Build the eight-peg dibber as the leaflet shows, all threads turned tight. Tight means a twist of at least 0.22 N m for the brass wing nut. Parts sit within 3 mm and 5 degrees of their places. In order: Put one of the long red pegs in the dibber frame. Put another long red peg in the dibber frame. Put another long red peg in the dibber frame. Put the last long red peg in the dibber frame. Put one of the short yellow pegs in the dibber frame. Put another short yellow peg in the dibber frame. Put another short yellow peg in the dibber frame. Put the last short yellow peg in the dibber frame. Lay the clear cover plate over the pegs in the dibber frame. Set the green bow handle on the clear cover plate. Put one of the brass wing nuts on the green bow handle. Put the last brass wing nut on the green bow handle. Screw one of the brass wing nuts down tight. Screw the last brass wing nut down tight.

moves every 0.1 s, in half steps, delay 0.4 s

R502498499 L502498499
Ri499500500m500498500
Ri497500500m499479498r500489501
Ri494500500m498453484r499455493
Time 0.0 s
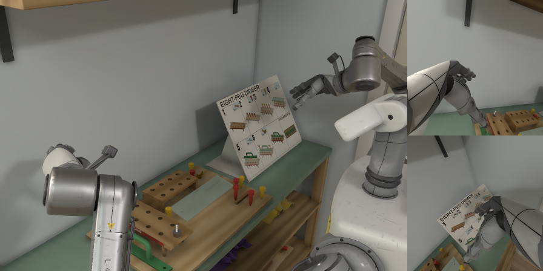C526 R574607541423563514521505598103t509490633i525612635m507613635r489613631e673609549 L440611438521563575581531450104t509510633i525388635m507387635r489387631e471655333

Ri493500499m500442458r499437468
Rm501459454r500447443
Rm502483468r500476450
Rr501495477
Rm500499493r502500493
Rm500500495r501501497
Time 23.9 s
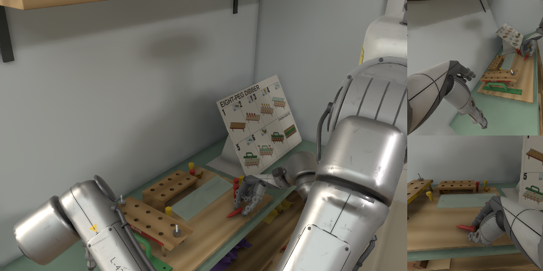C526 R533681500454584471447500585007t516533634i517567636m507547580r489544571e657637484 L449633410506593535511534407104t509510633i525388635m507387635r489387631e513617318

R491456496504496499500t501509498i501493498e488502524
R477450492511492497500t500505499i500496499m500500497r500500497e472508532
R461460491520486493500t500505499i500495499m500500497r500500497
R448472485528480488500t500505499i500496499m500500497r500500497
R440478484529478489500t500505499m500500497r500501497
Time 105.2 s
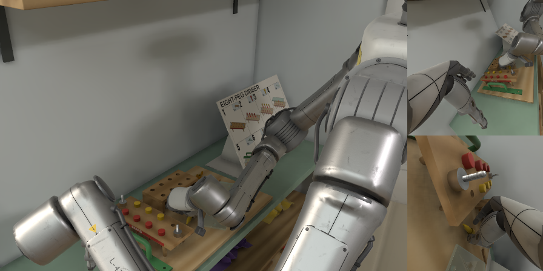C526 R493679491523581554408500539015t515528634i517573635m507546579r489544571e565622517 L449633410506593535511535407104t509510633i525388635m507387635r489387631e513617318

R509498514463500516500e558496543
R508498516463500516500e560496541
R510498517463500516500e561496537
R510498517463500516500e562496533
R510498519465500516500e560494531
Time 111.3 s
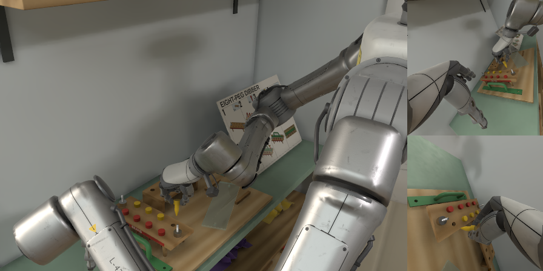C526 R485655472504590544401498513005t516537634i517567636m507549568r489546560e551607522 L449633410506593535511534407104t509510633i525388635m507387635r489387631e513617318

R501526496509500498500t500511497e491504479
R504526501t500511497
R504516501t500511497
Rt500511497
Rt500511497
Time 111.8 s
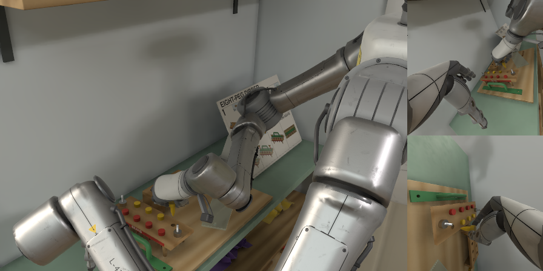C526 R483655466507576565401501510005t516536634i517566636m507549568r489546560e543605510 L449633410506593535511534407104t509510633i525388635m507387635r489387631e513617318

Rt500511497i502489496
Rt500511497
Rt500511497
Rt500511497i501490497
Rt500511497
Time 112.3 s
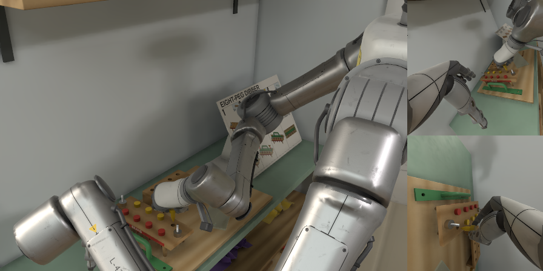C526 R483658466507576565401501510005t516536634i517566635m507549568r489546560e543606510 L449633410506593535511534407104t509510633i525388635m507387635r489387631e513618318

Rt500511497
R503502503497500503500t500511497
R503506503492500506500t500511497
R505518505492500506500t500511497
R505530505495500505500t500511497
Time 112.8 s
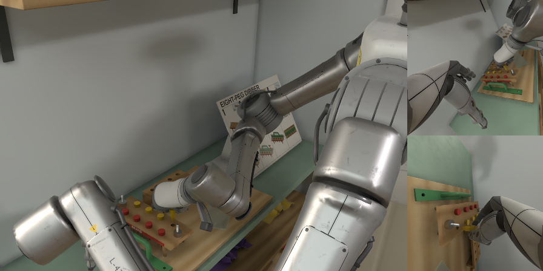C526 R483658466507576565401501510005t516536634i517566635m507549568r489546560e543606510 L449633410506593535511534407104t509510633i525388635m507387635r489387631e513618318

R503536503495500503500t500511497
R502532500t500511497
R502522500t500511497
R504512501t500508498i501492498
R504504501t500503499i500497499
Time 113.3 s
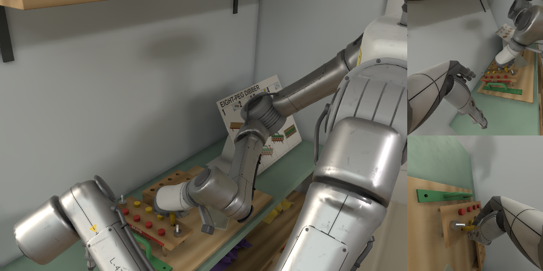C526 R483665467504580560401497510005t516536634i517566635m507549568r489546560e547609511 L449633410506593535511534407104t509510633i525388635m507387635r489387631e513618318

Rt500499500i500501500
R502500500
R502498500t500499500i500501500
R504486501t500499500e493488502
R505472505t500499500i500501500
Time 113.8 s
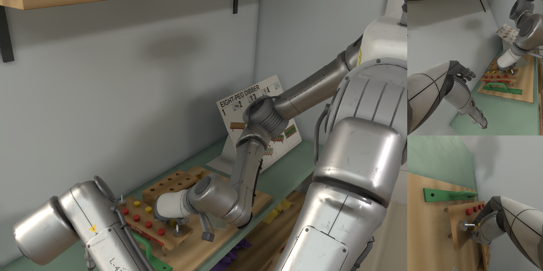C526 R483668467504580560401497510006t516535634i516567635m507549568r489546560e548611511 L449633410506593535511534407104t509510633i525388635m507387635r489387631e513618318

R515464516496500501500t499495500i500504500m500500501
R528468529487502503500t499491500i500508500m500500502r500498505
R547486552476506505500t498489500i499511500m500499508r500497507
R563508573470508505500t498489500i499512500m500500507r500497507e580506593
R571518581466510504500t498489500i500511500m499500507r500500506e599502600
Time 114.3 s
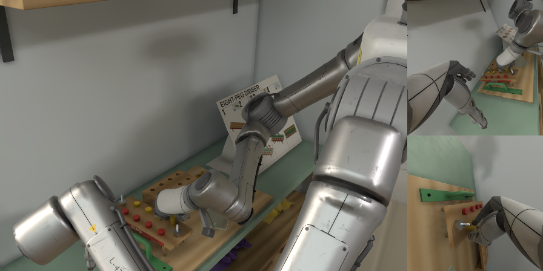C526 R484664468504581559401497510010t516533634i517570635m507549568r489546560e548608514 L449633410506593535511534407104t509510633i525388635m507387635r489387631e513617318

R571520583464510504500t498489500i500511500m499499505e612496597
R571522581464508506500t498489499i500511500m500499504e622488591
R571524581466508506500t498489499i500511500r500500501e628480582
R573524581466510506500t498489500i500511500m500500501e631470573
R570522578466508504500t498489500i500511500
